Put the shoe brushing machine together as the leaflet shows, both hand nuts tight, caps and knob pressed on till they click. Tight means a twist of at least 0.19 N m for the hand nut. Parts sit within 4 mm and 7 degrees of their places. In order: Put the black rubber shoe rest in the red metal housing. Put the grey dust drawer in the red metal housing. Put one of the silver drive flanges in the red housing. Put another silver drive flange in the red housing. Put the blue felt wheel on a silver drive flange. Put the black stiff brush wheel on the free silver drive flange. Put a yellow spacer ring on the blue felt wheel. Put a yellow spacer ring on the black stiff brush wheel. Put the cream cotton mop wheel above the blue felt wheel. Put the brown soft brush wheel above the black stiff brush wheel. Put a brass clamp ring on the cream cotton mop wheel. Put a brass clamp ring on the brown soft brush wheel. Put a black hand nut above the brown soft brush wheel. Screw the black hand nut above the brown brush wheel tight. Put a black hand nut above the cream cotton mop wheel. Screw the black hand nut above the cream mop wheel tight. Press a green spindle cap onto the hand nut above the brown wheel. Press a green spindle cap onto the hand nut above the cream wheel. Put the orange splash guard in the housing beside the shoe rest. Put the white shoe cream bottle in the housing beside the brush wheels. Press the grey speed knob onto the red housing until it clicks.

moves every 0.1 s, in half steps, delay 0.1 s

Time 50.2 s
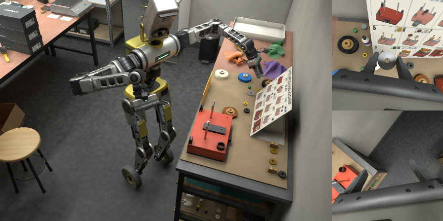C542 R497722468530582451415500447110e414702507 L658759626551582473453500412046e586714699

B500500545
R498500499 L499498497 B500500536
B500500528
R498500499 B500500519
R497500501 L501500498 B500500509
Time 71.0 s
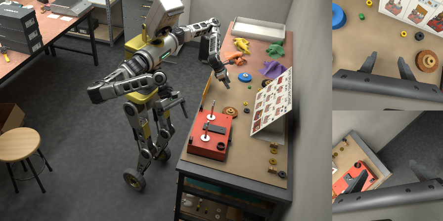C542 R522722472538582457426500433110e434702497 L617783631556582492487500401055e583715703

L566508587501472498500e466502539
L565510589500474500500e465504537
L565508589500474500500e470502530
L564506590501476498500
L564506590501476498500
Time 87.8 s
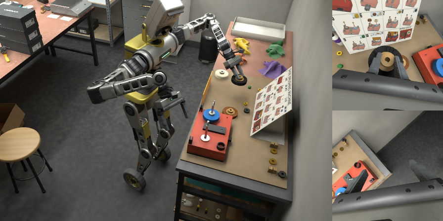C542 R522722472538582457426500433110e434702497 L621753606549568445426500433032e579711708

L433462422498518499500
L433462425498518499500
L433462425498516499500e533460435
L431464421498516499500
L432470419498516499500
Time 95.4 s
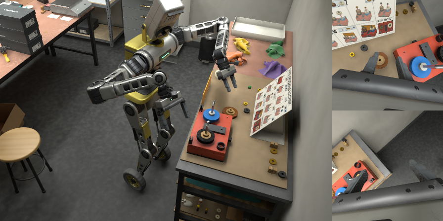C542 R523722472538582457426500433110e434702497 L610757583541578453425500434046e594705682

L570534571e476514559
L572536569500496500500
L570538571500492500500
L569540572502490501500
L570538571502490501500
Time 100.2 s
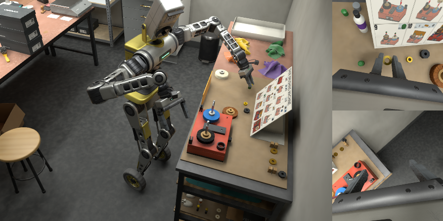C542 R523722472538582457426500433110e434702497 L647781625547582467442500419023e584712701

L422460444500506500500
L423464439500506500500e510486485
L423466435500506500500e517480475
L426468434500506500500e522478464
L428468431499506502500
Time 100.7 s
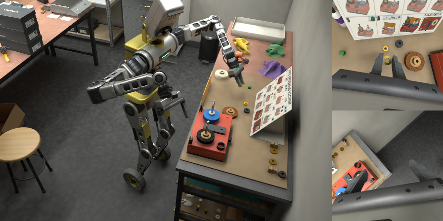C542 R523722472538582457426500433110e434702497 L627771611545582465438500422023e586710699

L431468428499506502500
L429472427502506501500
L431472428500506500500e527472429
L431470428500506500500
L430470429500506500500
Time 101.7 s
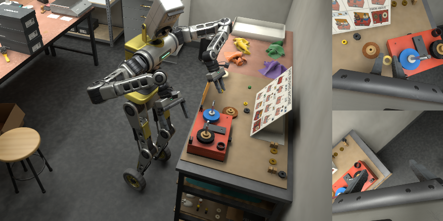C542 R523722472538582457426500433110e434702497 L588755572541582460430500429023e597696658

L432472433500504500500
L444478444500504500500
L460484460
L479490478498502499500e490488476
hold
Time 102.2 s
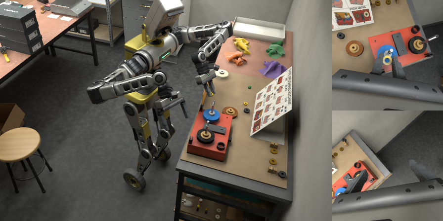C542 R522722472538582457426500433110e434702497 L572748555539582459428500431023e592690635

hold
hold
L514500487
L524502475
L527502472
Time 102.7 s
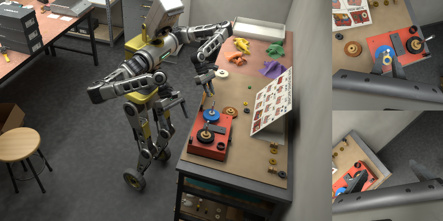C542 R522722472538582457426500433110e434702497 L573747553540582458427500431023e592691635

L524502475
L515506486
L505512496
L500512500
L500512500
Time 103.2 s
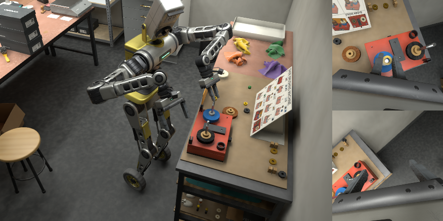C542 R523722472538582457426500433110e434702497 L577750549540582458427500431023e592693633

L500514500
L500514500
hold
hold
L500500500
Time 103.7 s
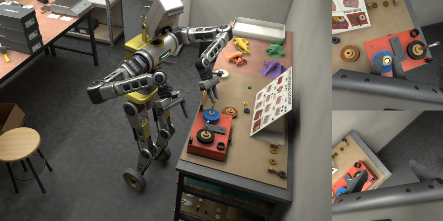C542 R522722472538582457426500433110e434702497 L577752549539582458427500431023e592694633

hold
L500504500
L500520500
L500540500
L500556500e504526491
L500562500e502526489
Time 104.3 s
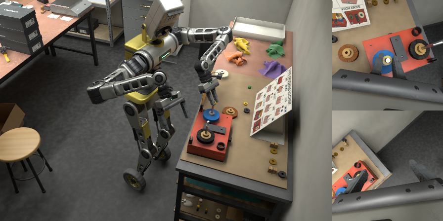C542 R522722472538582457426500433110e434702497 L577758549540582458427500431023e592697632

L501560503
L500552500
L500538500
L500528500
L500514500
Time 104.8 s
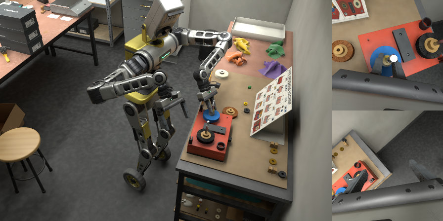C542 R523722472538582457426500433110e434702497 L577772549540582458427500431023e593704629

hold
hold
L500500500500500500516
hold
hold
hold
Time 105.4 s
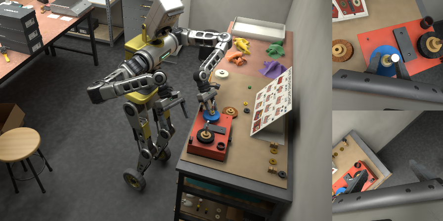C542 R523722472538582457426500433110e434702497 L577773549540582458427500431039e593705629

L499494502
L490474510
L482454522
L482456544500500500503e504466529
L488468562500502500507e511468551
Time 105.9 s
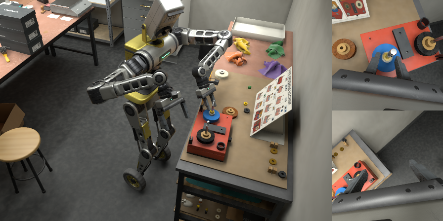C542 R522722472538582457426500433110e434702497 L574765554540582458427500431042e594700633

L506498579
L527526587498502499500
L550540579
L569542565e511522600
L581542556e503518594
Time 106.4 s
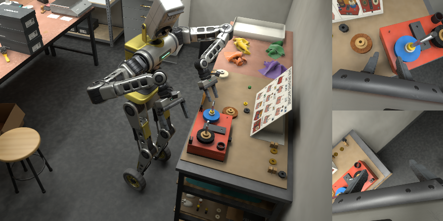C542 R523722472538582457426500433110e434702497 L582770573539581457426500433046e598702652

L587538550e496518587
L588538551502500501500e490520581
L588536551e487516571
L588534551e486510563
L588532551
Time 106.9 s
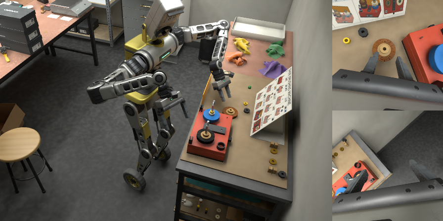C542 R523722472538582457426500433110e434702497 L608781589539582457426500433046e596707678

L588532551
L588532551502500501500e486522541
L587532553
L584530551
L571526542e494520515
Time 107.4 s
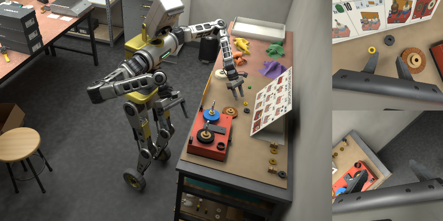C542 R523722472538582457426500433110e434702497 L632790603538582458426500433046e592712688

L553520529e496518509
L527510517e499506502
hold
hold
hold
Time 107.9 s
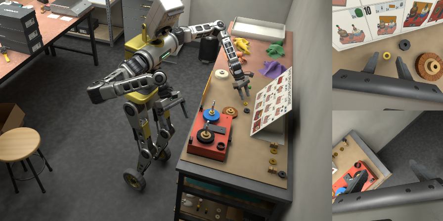C542 R522722472538582457426500433110e434702497 L639793607538582458426500433046e592714689

L506518495
L511534488
L509536487
L507530490
L507526493
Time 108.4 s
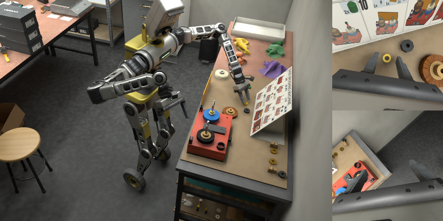C542 R523722472538582457426500433110e434702497 L641800605538582458426500433046e594717684

L506524495
L503514495
hold
L500500500
hold
L500500500501500498460
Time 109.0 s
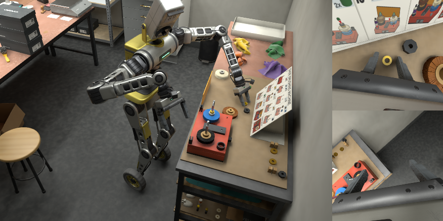C542 R522722472538582457426500433110e434702497 L642803604538582458426500433046e595719682

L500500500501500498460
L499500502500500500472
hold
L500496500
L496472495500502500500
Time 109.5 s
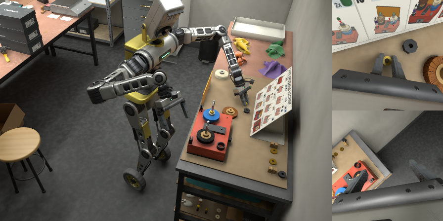C542 R522722472538582457426500433110e434702497 L642803604539582458426500433021e595719682

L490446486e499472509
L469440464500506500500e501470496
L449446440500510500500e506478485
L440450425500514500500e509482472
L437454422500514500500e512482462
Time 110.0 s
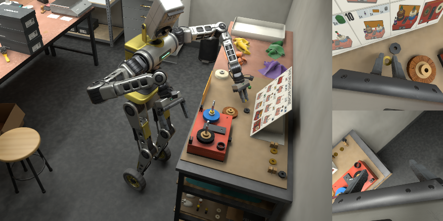C542 R522722472538582457426500433110e434702497 L636791596537582456423501436022e595714682

L435454421500514500500e512478455
L434456423500514500500
L436456424499514502500
L436456424499514502500
L435456421500514500500e505474433
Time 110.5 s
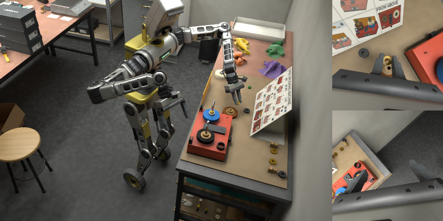C542 R523722472538582457426500433110e434702497 L616777573530582451414500448021e598708667

L434458420500514500500e502470431
L435458421500514500500
L436458424500514500500
L436458424500514500500
L434458423500514500500e485476427
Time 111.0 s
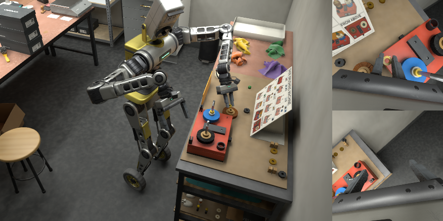C542 R523722472538582457426500433110e434702497 L598766552523582448408501460021e597701647

L431460423499514502500e481476426
L427460426499512502500
L426462427498510499500
L425464429498510499500
L424466430500510500500
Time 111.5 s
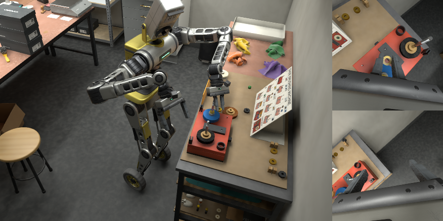C542 R523722472538582457426500433110e434702497 L581756533518582445405500470021e592697631

L427468433500508500500
L440474446500506500500
L454480461500506500500e470488462
L476488479
L493496493
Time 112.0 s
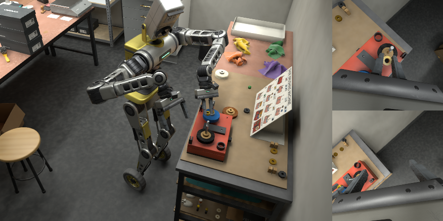C542 R522722472538582457426500433110e434702497 L562748517513582445403500477021e582694614

hold
hold
L505502482
L508502464
L510500458497500501500
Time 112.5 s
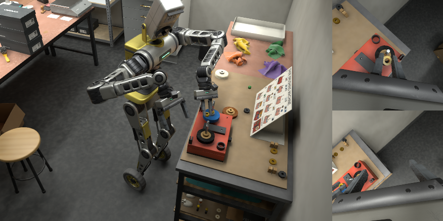C542 R522722472538582457426500433110e434702497 L563748514513582445403500477021e581694612

L509500462
L506506477
L502512494
L500514500
L502512501
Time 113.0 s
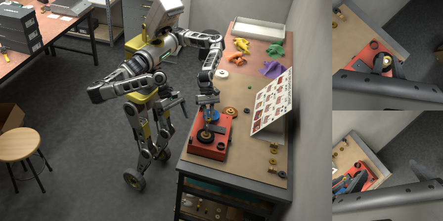C542 R522722472538582457426500433110e434702497 L564750508513581443403500477021e578698607

L500512500
L500512500
L500510500
hold
hold
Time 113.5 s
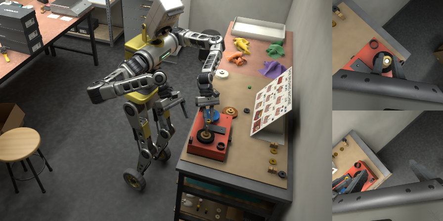C542 R523722472538582457426500433110e434702497 L564752508513581443403500477021e578699607

L500522500
L500544500
L501556498
L500558500
L500562500
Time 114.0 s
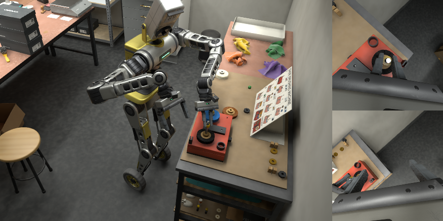C542 R522722472538582457426500433110e434702497 L564761508513582444403500477021e578703606

L501554498
L500538500
L500526500
L500514500
L500504500
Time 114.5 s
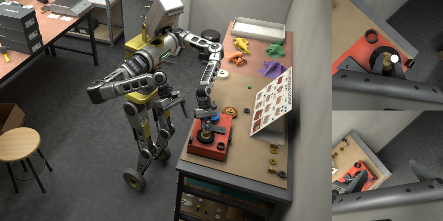C542 R523722472538582457426500433110e434702497 L564773508513581443403500477021e578710605

hold
hold
L500500500502500501518
hold
L498500499500500500500
hold
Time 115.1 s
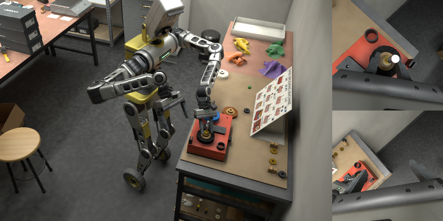C542 R523722472538582457426500433110e434702497 L564773508513582444403500477039e578710605

L498488506
L496464519
L498446535
L505442549500498500500e525448541
L514446563500494500505
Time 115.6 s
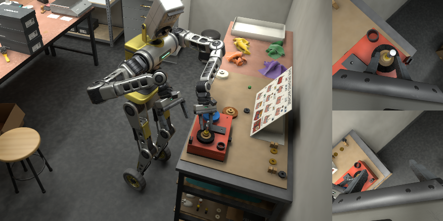C542 R522722472538582457426500433110e434702497 L564765513513581444403500477039e582702611

L530456579500490500500
L540462591500490500504
L542466594500490500500
L542468594500488500505
L543472596502488501500e523474594
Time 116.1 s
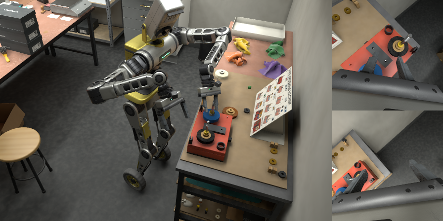C542 R523722472538582457426500433110e434702497 L571754533518581444405500470048e590694628

L542480597502490501503
L541490599500492500500
L538502599501492498500
L537516601503494499500e503512604
L534528599502496501500e498522605
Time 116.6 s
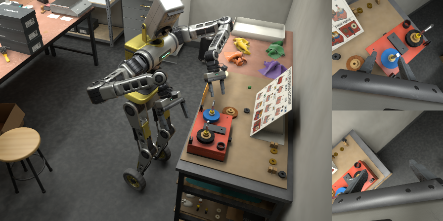C542 R523722472538582457426500433110e434702497 L583750562523581446408500461056e595692662

L531534599e491532608
L529538598500498500500e482536607
L529540595500496500500
L529540595
L531538596502498501500
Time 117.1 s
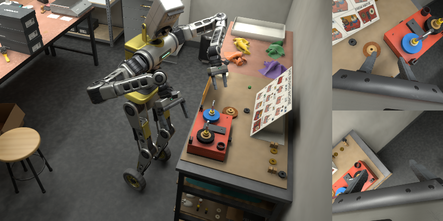C542 R522722472538582457426500433110e434702497 L592759589524581446409500458056e589703692

L531538596503496499500
L529536595
L526536596500494500500
L524534599500492500500
L523532601502490501500e402544571
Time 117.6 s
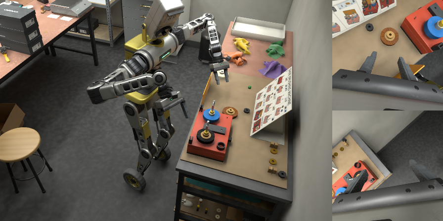C542 R523722472538582457426500433110e434702497 L599768613526581447411500455056e574713713

L520530601502488501500e400546557
L517528602500486500500
L516528603500484500500
L515528605502484501500
L516528603503484499500e415516517
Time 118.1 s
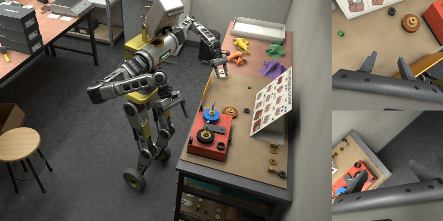C542 R522722472538582457426500433110e434702497 L605777644533581451417499444056e541725729

L516526603503482499500e423518510
L515526605502482501500e432516504
L515526605502484501500e443508502
L514526602500484500500e454502500
L512524591500486500500e465506498
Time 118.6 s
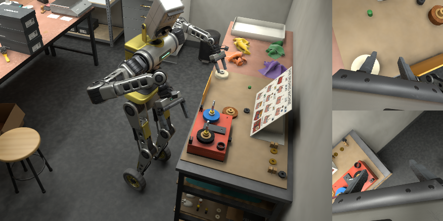C542 R522722472538582457426500433110e434702497 L609784673539582458427500432056e523728730

L510518573500488500500e478508497
L509512547502492501500e488504499
hold
L502500504
L500500500
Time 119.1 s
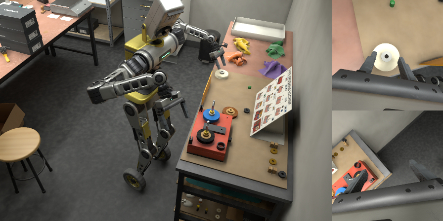C542 R523722472538582457426500433110e434702497 L611788686542582461432499426056e520729730

hold
L502510497
L507524493
L508532491501500498500
L507532493
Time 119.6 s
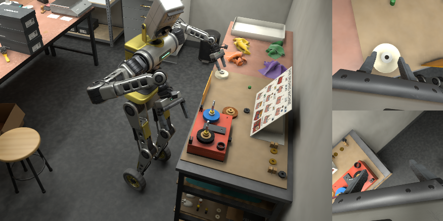C542 R523722472538582457426500433110e434702497 L612792685542582461432500426056e523729730

L506528495
L506524495
L505518496e508508498
hold
L500502500
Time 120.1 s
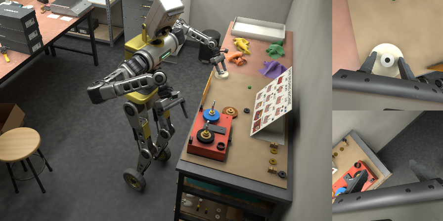C542 R523722472538582457426500433110e434702497 L614798684543582461432500426056e526731730

hold
hold
L500500500500500500460
L500500500500500500460
L500500500500500500460
L500500500500500500490
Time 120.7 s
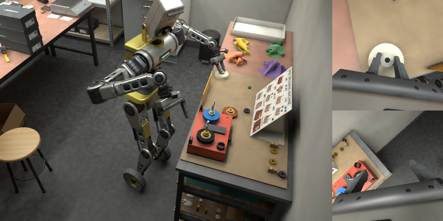C542 R522722472538582457426500433110e434702497 L613798684543582461432500426033e526731730

L499486497500500500490
L500460493500500500490
L499446470e499492502
L493450437502502501500e516490501
L493458412503502502500e539490500
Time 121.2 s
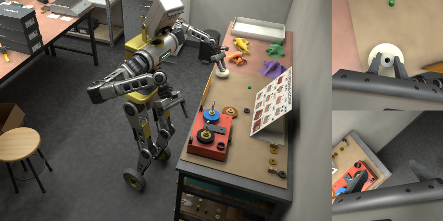C542 R522722472538582457426500433110e434702497 L613791681542582462432500426033e525729730

L493464405502502504500e556490497
L492464402502504504500e564490496
L491466401502504504500e574488491
L491466401502504504500e583484485
L489466403
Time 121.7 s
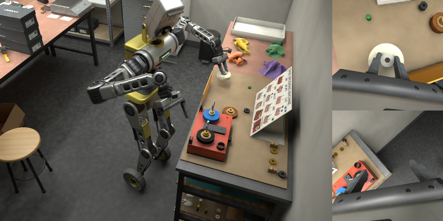C542 R522722472538582457426500433110e434702497 L610780653538585463430500428033e546725728

L489466403502502501500
L487466403502504504500
L481464404
L476464405
L470464406
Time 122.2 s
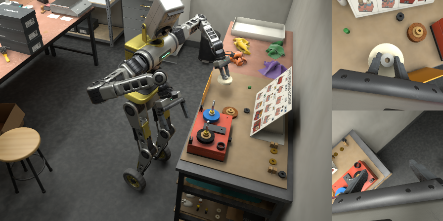C542 R523722472538582457426500433110e434702497 L607771629536586464428500430033e567717718

L464464407
L459466411498502499500e567444410
L455466413e558444402
L454462415498500499500e549450400
L449464416497500498500e540454396
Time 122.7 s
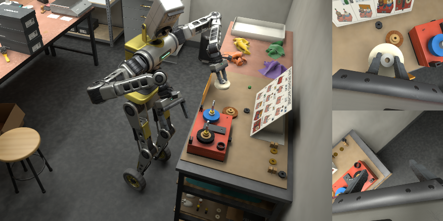C542 R523722472538582457426500433110e434702497 L596760602536586463428501431033e590700689

L444464420e528454396
L440464422497500498500e518456393
L437464425497500498500e508458394
L435464428497502498500e497458396
L433464432497502498500e487460399
